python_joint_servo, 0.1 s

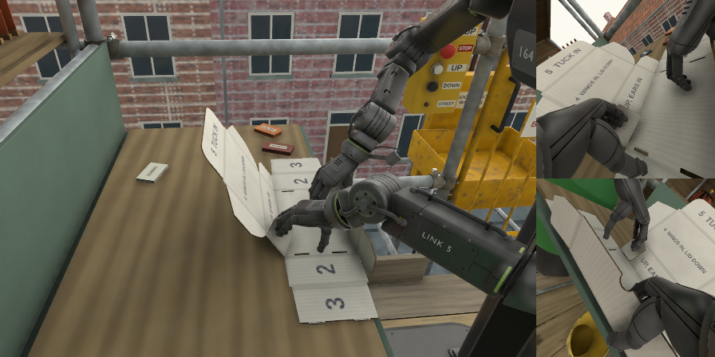R joints 15 51 -62 116 8 -51 52, 378 -159 34, -2 -1 -100, 94 35 -2, 50, tips 13 9 105, 18 73 105, 3 70 105, -11 70 102, -23 72 92. L joints 22 19 -54 95 18 -47 16, 472 -27 60, 12 -12 -99, -74 65 -17, 62, tips 13 -1 105, 18 -76 105, 3 -76 105, -10 -78 102, -23 -77 91. Torso joints 841. Base. Camera 605 507 559, -10 -83 -56, -99 11 1
right.servo_j([0.254, 0.896, -1.074, 2.029, 0.145, -0.898, 0.902])
right.gripper.move(0.050)
right.move_thumb(0.013, 0.009, 0.105)
right.move_index(0.018, 0.073, 0.105)
right.move_middle(0.003, 0.070, 0.105)
right.move_ring(-0.011, 0.070, 0.102)
right.move_little(-0.023, 0.072, 0.092)
left.servo_j([0.383, 0.335, -0.949, 1.655, 0.309, -0.816, 0.273])
left.gripper.move(0.062)
left.move_thumb(0.013, -0.001, 0.105)
left.move_index(0.018, -0.076, 0.105)
left.move_middle(0.003, -0.076, 0.105)
left.move_ring(-0.010, -0.078, 0.102)
left.move_little(-0.023, -0.077, 0.091)
torso.move(0.841)
base.move(0.000, 0.000, 0.000)

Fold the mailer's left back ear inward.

right.servo_j([0.259, 0.891, -1.080, 2.015, 0.163, -0.900, 0.893])
right.gripper.move(0.040)
right.move_thumb(0.013, 0.017, 0.104)
right.move_index(0.018, 0.071, 0.105)
right.move_middle(0.003, 0.068, 0.105)
right.move_ring(-0.011, 0.068, 0.102)
right.move_little(-0.023, 0.069, 0.092)
left.servo_j([0.416, 0.295, -0.955, 1.582, 0.322, -0.795, 0.258])
left.gripper.move(0.063)
left.move_thumb(0.013, -0.002, 0.105)
left.move_middle(0.003, -0.078, 0.105)
left.move_little(-0.023, -0.079, 0.091)
